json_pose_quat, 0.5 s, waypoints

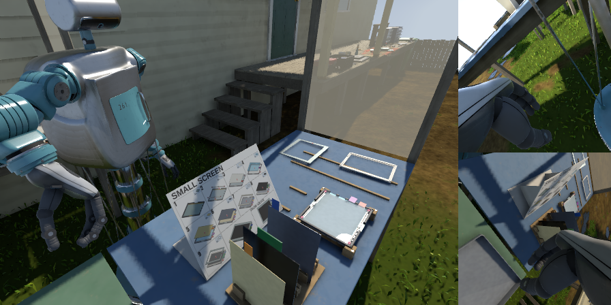R 335 -593 1229, 9 -62 -78, 59 66 -46, 26, tips 15 26 125, 21 67 126, 4 68 125. L 90 256 733, 0 0 -100, -98 21 0, 40, tips 15 -19 125, 21 -75 125, 4 -75 126. Base. Camera 670 -811 1552, -16 85 -50, 99 17 -4
{"right": {"position": [0.335, -0.593, 1.229], "rotation": [0.143, 0.280, 0.900, -0.301], "gripper": 0.026, "thumb": [0.015, 0.026, 0.125], "index": [0.021, 0.067, 0.126], "middle": [0.004, 0.068, 0.125]}, "left": {"position": [0.090, 0.256, 0.733], "rotation": [0.001, -0.627, 0.779, 0.000], "gripper": 0.040, "thumb": [0.015, -0.019, 0.125], "index": [0.021, -0.075, 0.125], "middle": [0.004, -0.075, 0.126]}, "base": [0.000, 0.000, 0.000]}

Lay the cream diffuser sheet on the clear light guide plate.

{"right": {"position": [0.513, -0.501, 1.184], "rotation": [0.312, 0.254, 0.909, -0.108]}, "left": {"position": [0.090, 0.255, 0.733], "gripper": 0.041, "thumb": [0.015, -0.019, 0.124], "index": [0.021, -0.074, 0.125], "middle": [0.004, -0.075, 0.125]}}
